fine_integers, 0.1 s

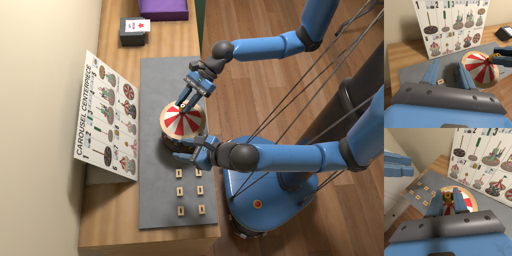R 481 -36 232, 63 55 -55, 66 -75 1, 27. L 495 128 242, 71 -41 -57, -50 -86 0, 44. Base. Camera 515 499 1090, -6 -46 -88, -100 8 3
48092,-3627,23171,-23437,-8936,-12682,2713,49451,12755,24171,25031,-6788,13072,4369,0,0,0

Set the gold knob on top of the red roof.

48067,-3583,22758,-23439,-8936,-12677,32,49447,12754,24174,25032,-6789,13072,4369,-17,19,3
